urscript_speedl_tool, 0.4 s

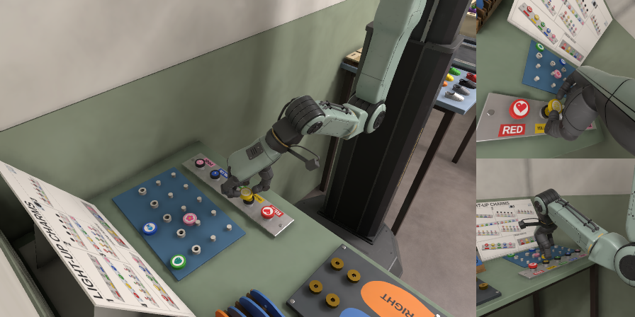R 28 668 640, -7 99 12, -96 -3 -29, 16, tips 22 31 128, 23 80 130, 8 53 83, -13 50 74. Camera 1535, 1 65 76, 100 -1 0

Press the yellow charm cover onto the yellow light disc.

speedl(in_tool([0.004, -0.014, 0.000, -0.01, 0.00, -0.02]), a=5)
rq_move(223)
set_thumb([0.000, 0.000, 0.000])
set_index([0.000, 0.000, 0.000])
set_middle([0.000, 0.000, 0.000])
set_ring([0.000, 0.000, 0.000])
